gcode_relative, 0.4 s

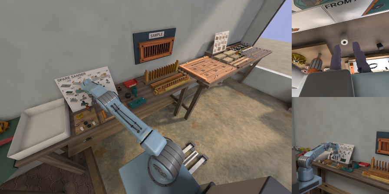R 753 200 39, 0 0 -100, 1 -100 0, 25. Base. Camera 9 141 688, 61 -38 -70, -53 -85 0

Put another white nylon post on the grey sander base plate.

G91 G1 X1.2 Y-0.7 Z-21.2 A0.0 B0.0 C0.0 S0.5
